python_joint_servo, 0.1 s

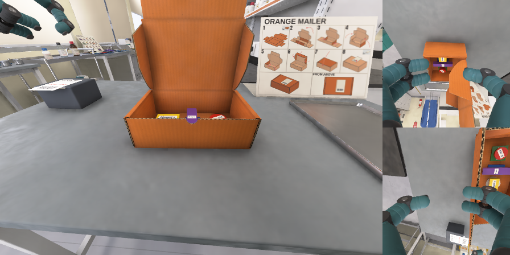R joints 139 31 -120 60 -47 71 45, 596 -30 301, 27 -1 -96, -96 3 -27, 44, tips 0 -32 129, 12 30 129, -12 29 130. L joints 94 83 -76 94 -52 74 27, 481 250 201, 0 -50 -87, 100 -2 1, 45, tips 0 32 129, 12 -31 130, -12 -31 131. Torso joints 473. Base. Head 0 34. Camera 196 0 192, 83 0 -57, 0 -100 0
right.servo_j([2.430, 0.533, -2.103, 1.053, -0.815, 1.241, 0.783])
right.gripper.move(0.044)
right.move_thumb(0.000, -0.032, 0.129)
right.move_index(0.012, 0.030, 0.129)
right.move_middle(-0.012, 0.029, 0.130)
left.servo_j([1.636, 1.443, -1.330, 1.641, -0.904, 1.288, 0.466])
left.gripper.move(0.045)
left.move_thumb(0.000, 0.032, 0.129)
left.move_index(0.012, -0.031, 0.130)
left.move_middle(-0.012, -0.031, 0.131)
torso.move(0.473)
base.move(0.000, 0.000, 0.000)
head.move(-0.001, 0.600)

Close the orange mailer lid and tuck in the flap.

right.servo_j([2.499, 0.577, -2.137, 1.251, -0.870, 1.121, 0.901])
right.gripper.move(0.045)
right.move_thumb(0.000, -0.031, 0.129)
right.move_index(0.012, 0.030, 0.131)
right.move_middle(-0.012, 0.030, 0.131)
left.servo_j([1.637, 1.441, -1.330, 1.635, -0.904, 1.290, 0.464])
head.move(0.001, 0.599)
